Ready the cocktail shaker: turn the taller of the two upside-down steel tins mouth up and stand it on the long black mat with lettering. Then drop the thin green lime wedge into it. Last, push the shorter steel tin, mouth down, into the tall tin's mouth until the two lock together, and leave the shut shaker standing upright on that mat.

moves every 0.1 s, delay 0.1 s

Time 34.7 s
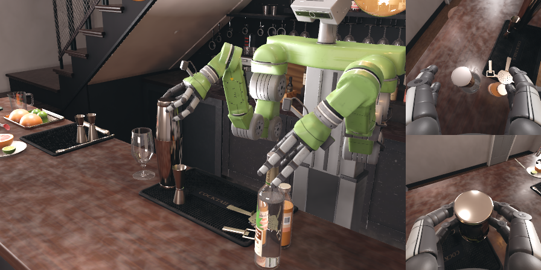C520 R474593553426559467460500592050t519468646i518533646m482536646r482465646e541622607 L541597461438578512531510595126t518574647i518426647m482426647r482574647e608587514

R500508501
R499499501
hold
hold
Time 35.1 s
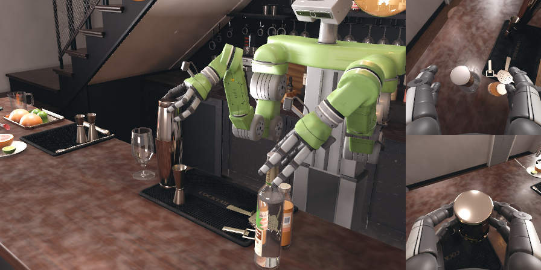C520 R475593554426559467460500591050t519467646i518533646m482536646r482465646e542623607 L542597461438578512531510595126t518574647i518426647m482426647r482574647e608587514

hold
hold
R502499502
R500500501
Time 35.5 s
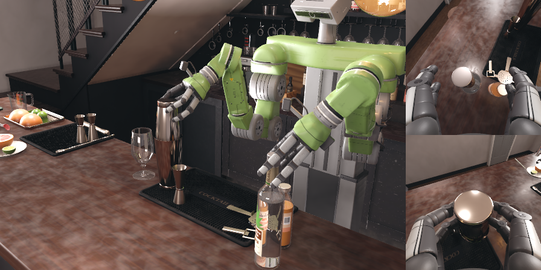C520 R474593553426559467460500592050t519467646i518533646m482536646r482465646e541622607 L541597461438578512531510595126t518574647i518426647m482426647r482574647e608587514

R499503501
R498506501
R498509500
R498511500
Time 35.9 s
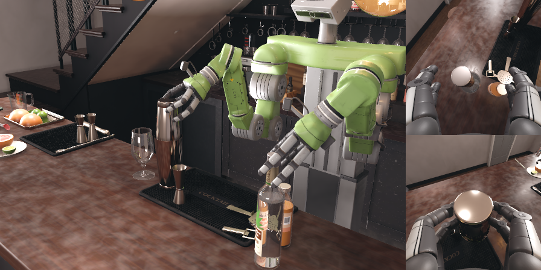C520 R474593553426558467460501592050t519467646i518533646m482536646r482465646e541623607 L541597461438578512531510595126t518574647i518426647m482426647r482574647e608587514

R497513499
R496515499
hold
hold
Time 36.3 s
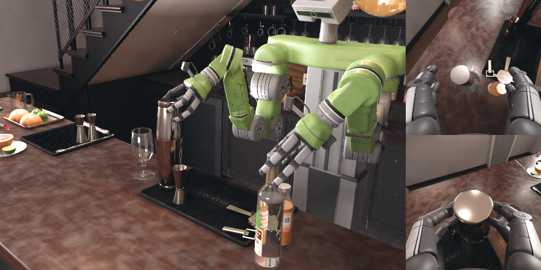C520 R474593554425557466460501591050t519467646i518533646m482536646r482465646e542624607 L542597462438578512531510595126t518574647i518426647m482426647r482574647e608587514

Re492512489
hold
Re494510493
hold
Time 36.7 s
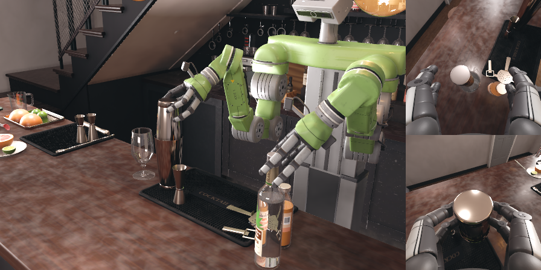C520 R474593554425557466460501591050t519467646i518533646m482536646r482465646e541625606 L542597461438578512531510595126t518574647i518426647m482426647r482574647e608588514

R496513499
R496509499
R497504499
R498497500
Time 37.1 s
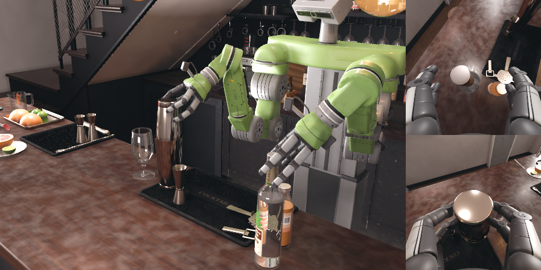C520 R474593553426558467460500591050t519467646i518533646m482536646r482465646e540624606 L542597461438578512531510595126t518574647i518426647m482426647r482574647e608588514

R500491501
R501489502
R503490503
hold
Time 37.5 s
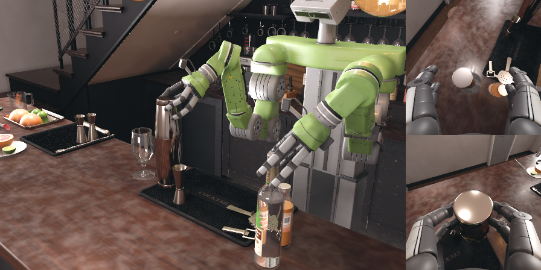C520 R473591553426559467460500592050t519467646i518533646m482536646r482465646e540621605 L541598461439578512531510595126t518574647i518426647m482426647r482574647e608587514

hold
R501499502
Re491505487
Re491505487
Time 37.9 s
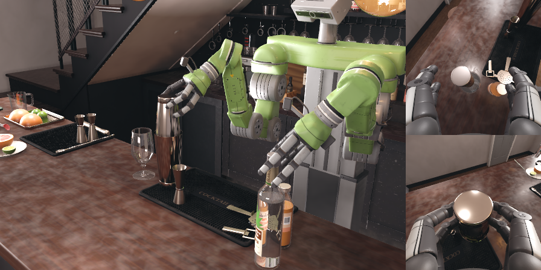C520 R474590553426559467460500591050t519467646i518533646m482536646r482465646e540621605 L541597461438578512531510595126t518574647i518426647m482426647r482574647e608587514

Re492504489
hold
R502498503
hold
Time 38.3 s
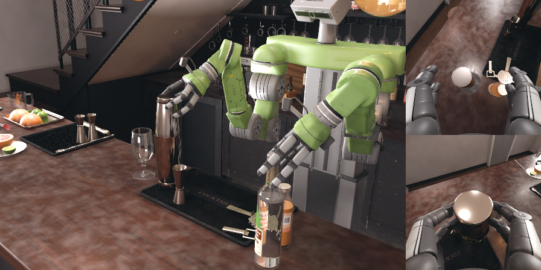C520 R474590553426559467460500592050t519467646i518533646m482536646r482465646e540621604 L541597461438578512531510595126t518574647i518426647m482426647r482574647e608587514

R501501502
R501503501
R501505501
R501507501
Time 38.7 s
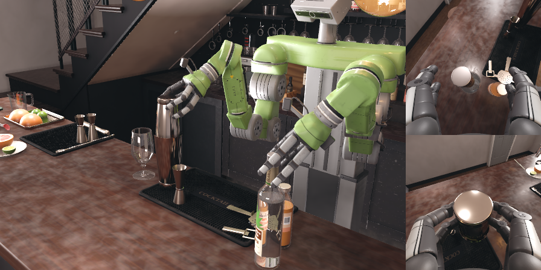C520 R474591553426559467460500592050t519467646i518533646m482536646r482465646e540622604 L541597461438578512531510595126t518574647i518426647m482426647r482574647e608587514

R501506502
R501503503
R501501503
Re493505489
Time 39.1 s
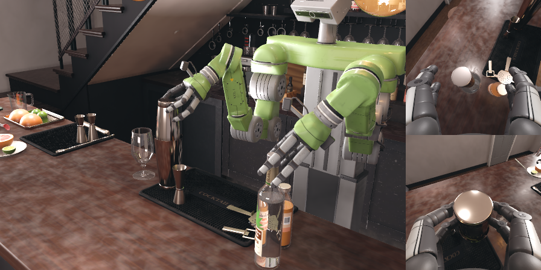C520 R474593553426559467460501591050t519467646i518533646m482536646r482465646e540624605 L541597461438578512531510595126t518574647i518426647m482426647r482574647e608587514

hold
hold
R499502501t500524492i500465488m500464488r500536488
R500503501t500510498i500485497m500484497r500516497
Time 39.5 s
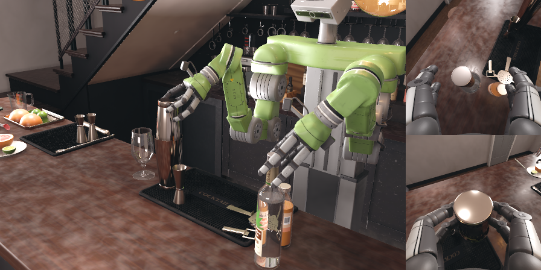C520 R474593553426559467460501592050t519467646i518533646m482536646r482465646e540625604 L541597461438578512531510595126t518574647i518426647m482426647r482574647e608587514

Rt500499500i500500501m500500501r500500501
R501502502i500501500m500501500r500499500e497503495 Le499499499
R501502502t500499500i500501500m500501500r500499500
R501501502t500499500i500501500m500502500r500499500
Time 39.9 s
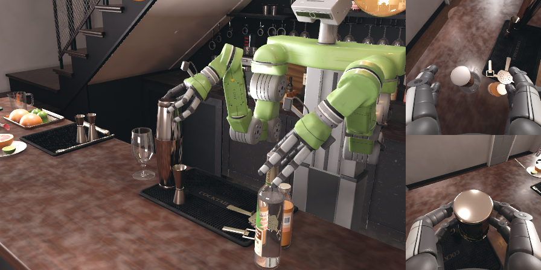C520 R475593554426559467460500591055t519465646i518535646m482538646r482462647e539625603 L541597461438578512531510595126t518574647i518426647m482426647r482574647e608587514

R503499503500500501500t500496500i500504500m500504500r500497500
R508498505499500502500t499489500i500511500m500510500r500490500
R515496508498500504500t499487500i500514500m500511500r500488500
R522494511498499505500t499491500i500510500m500507500r500492500
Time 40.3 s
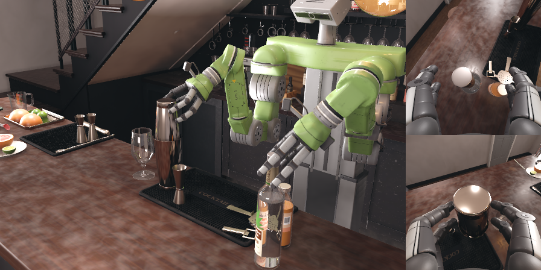C520 R477593554425557467460500591070t519457646i518542647m482545647r482456647e540626603 L541597461438578512531510595126t518574647i518426647m482426647r482574647e608587514

R527493514498500505500i500504500r500497500
R530492515498500505500
R530493514498500504500
R529493514499500503500
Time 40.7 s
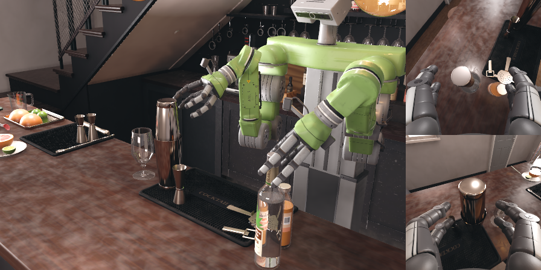C520 R488590560421550464459500591082t518451646i518549647m482549647r482451647e547631605 L541597461438578512531510595126t518574647i518426647m482426647r482574647e608587514

R525494513499500503500
R520495510
R513497507500501501500
R508497505
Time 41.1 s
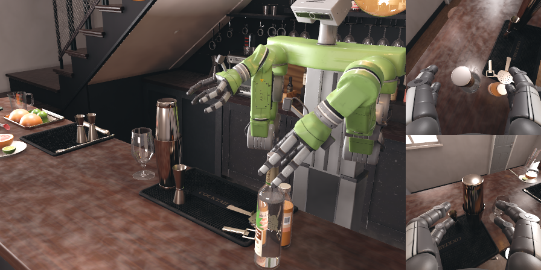C520 R498587564419546463459500591082t518451646i518549647m482549647r482451647e554633607 L541597461438578512531510595126t518574647i518426647m482426647r482574647e608587514

R504499503
R502500502499500500500
R500500502
hold
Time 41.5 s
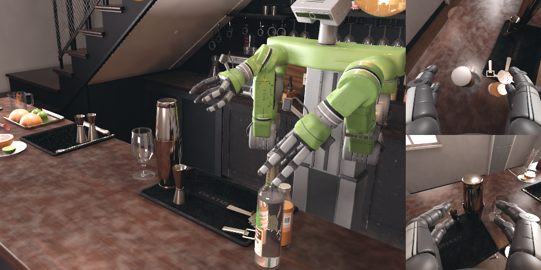C520 R499587564419545464459500591082t518451646i518549647m482549647r482451647e555633607 L541597461438578512531510595126t518574647i518426647m482426647r482574647e608587514

hold
hold
hold
hold
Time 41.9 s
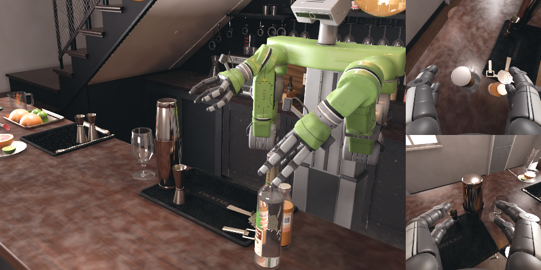C520 R499587564419545464459500591082t518451646i518549647m482549647r482451647e555633607 L541597461438578512531510595126t518574647i518426647m482426647r482574647e608587514

hold
hold
hold
hold
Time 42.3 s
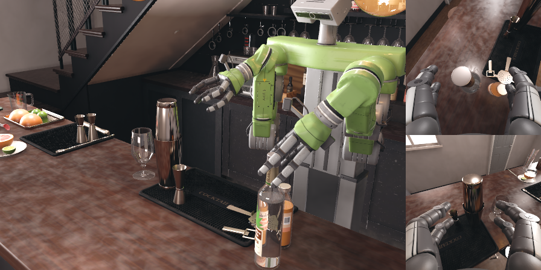C520 R499587564419545464459500591082t518451646i518549647m482549647r482451647e555633607 L541597461438578512531510595126t518574647i518426647m482426647r482574647e608587514

done
